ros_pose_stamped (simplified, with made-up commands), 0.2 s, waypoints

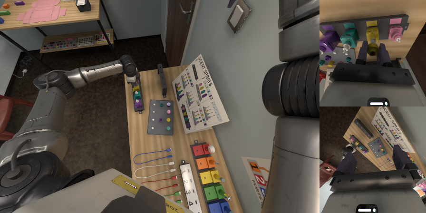R 640 44 591, 22 10 -97, 0 -99 -10, 94. L 531 354 116, 0 0 -100, 95 32 0, 27. Base. Head 24 69. Camera 211 23 750, 33 15 -93, 40 -91 0
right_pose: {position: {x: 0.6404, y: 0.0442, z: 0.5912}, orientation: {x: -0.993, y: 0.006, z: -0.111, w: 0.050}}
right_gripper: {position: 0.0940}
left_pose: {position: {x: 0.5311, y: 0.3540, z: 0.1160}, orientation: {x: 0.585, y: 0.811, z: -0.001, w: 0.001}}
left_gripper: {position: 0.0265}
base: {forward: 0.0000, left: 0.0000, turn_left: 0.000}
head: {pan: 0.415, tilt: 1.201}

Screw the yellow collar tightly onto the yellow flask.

right_pose: {position: {x: 0.6405, y: 0.0437, z: 0.5913}, orientation: {x: -0.992, y: 0.004, z: -0.111, w: 0.053}}
left_pose: {position: {x: 0.5311, y: 0.3539, z: 0.1030}, orientation: {x: 0.585, y: 0.811, z: -0.001, w: 0.001}}
left_gripper: {position: 0.0005}
base: {forward: 0.0003, left: 0.0004, turn_left: 0.000}
